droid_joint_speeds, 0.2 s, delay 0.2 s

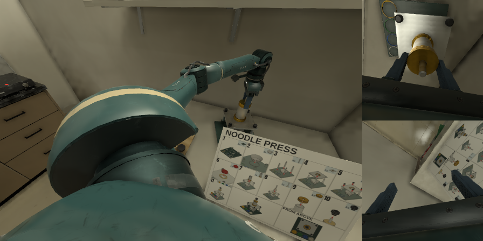R joints 132 27 -115 104 -55 79 -115, 407 -91 360, 0 0 -100, 0 100 0, 110. L joints 80 47 -69 51 -103 94 144, 578 453 219, 4 -1 -100, 61 80 1, 57. Torso joints 474. Base. Head 66 42. Camera 62 77 589, 30 69 -66, 92 -40 0

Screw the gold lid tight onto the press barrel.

[0.00, 0.00, 0.00, 0.00, 0.00, 0.00, 0.00, 0.00, -0.02, 0.05, 0.01, 0.07, 0.01, -0.01, 0.02, 0.57, 0.000, 0.000, 0.000, 0.00, 0.00, 0.00]
